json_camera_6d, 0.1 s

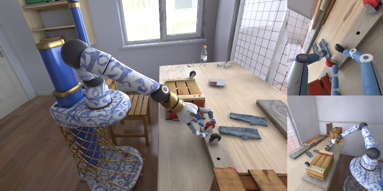R 264 130 630, 80 55 22, -59 68 45, 49, tips 0 -33 147, 29 16 146, -28 16 147. Base. Camera 1333, -10 -87 -48
{"arm": {"position": [0.264, 0.130, 0.630], "rotation": [-0.100, 0.487, -0.868, -0.586, 0.676, 0.447], "gripper": 0.049, "thumb": [0.000, -0.033, 0.147], "index": [0.029, 0.016, 0.146], "middle": [-0.028, 0.016, 0.147]}, "base": [0.000, 0.000, 0.000]}

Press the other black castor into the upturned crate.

{"arm": {"position": [0.273, 0.148, 0.626], "rotation": [-0.104, 0.485, -0.868, -0.586, 0.676, 0.447], "gripper": 0.050, "thumb": [0.000, -0.033, 0.147], "index": [0.029, 0.016, 0.146], "middle": [-0.028, 0.016, 0.147]}, "base": [0.000, 0.000, 0.000]}
